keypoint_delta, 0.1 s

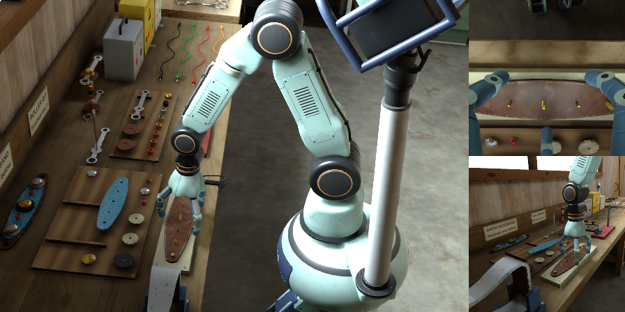R -42 1051 1179, 1 100 0, -55 0 -83, 108, tips 0 -61 147, 53 31 147, -54 31 147. Base. Camera 1090, 5 59 81, 100 -8 0

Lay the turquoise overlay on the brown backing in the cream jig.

R486472505497502496502500503t500503500i499499500m502499500 B500500500
